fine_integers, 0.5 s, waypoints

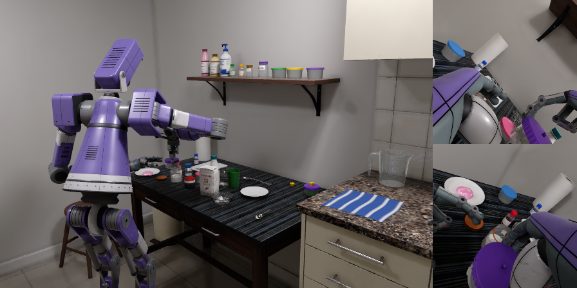R 408 -143 183, 0 1 -100, 96 28 0, 70, tips 11 5 124, 24 90 125, 6 89 126, -10 43 56. L 400 -58 164, 17 -98 -8, -99 -17 0, 92, tips 15 7 124, 24 -100 125, 6 -100 125, -10 -40 66. Base. Camera -1360 -812 710, 95 22 -23, 22 -97 -2
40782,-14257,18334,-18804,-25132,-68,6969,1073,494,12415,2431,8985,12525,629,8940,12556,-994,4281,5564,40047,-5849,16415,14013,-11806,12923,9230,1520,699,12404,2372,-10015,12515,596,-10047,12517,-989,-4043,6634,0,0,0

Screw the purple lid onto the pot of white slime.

37320,-16363,11389,-14419,-27874,-26,5443,1982,6193,10716,2033,5689,12037,613,6022,11773,-992,4284,5556,40034,-5886,16413,14015,-11808,12924,9269,1504,706,12400,2372,-10020,12512,616,-10093,12461,-987,-4044,6644,2,-6,1
